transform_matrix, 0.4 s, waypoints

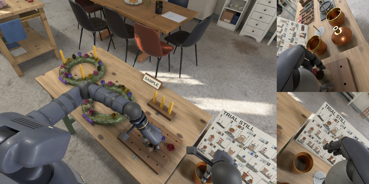R 469 -364 216, 0 0 -100, 100 0 0, 96, tips 15 -12 123, 21 106 124, 4 106 125, -13 107 122, -28 104 102. L 423 -123 119, 0 0 -100, -24 97 0, 15, tips 15 -26 124, 15 -68 125, 6 -44 65, -10 -41 58, -21 -40 53. Base. Camera 104 -287 869, 53 42 -73, 65 -76 4
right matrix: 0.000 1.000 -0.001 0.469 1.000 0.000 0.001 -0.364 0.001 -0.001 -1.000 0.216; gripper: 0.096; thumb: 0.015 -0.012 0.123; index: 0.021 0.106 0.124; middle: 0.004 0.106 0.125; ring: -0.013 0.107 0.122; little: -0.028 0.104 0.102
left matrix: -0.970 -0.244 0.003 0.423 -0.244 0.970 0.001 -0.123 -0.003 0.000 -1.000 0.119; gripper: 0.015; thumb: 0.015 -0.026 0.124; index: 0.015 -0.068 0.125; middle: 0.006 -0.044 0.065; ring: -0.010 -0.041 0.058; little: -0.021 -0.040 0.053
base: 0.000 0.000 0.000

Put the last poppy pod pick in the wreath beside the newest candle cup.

right matrix: 0.000 1.000 -0.001 0.469 1.000 0.000 0.000 -0.364 0.000 -0.001 -1.000 0.216
left matrix: -0.970 -0.242 -0.001 0.427 -0.242 0.970 0.003 -0.018 0.000 0.003 -1.000 0.121; gripper: 0.001; thumb: 0.016 -0.033 0.122; index: 0.016 -0.061 0.124; middle: 0.006 -0.045 0.063; ring: -0.011 -0.042 0.056; little: -0.021 -0.041 0.051
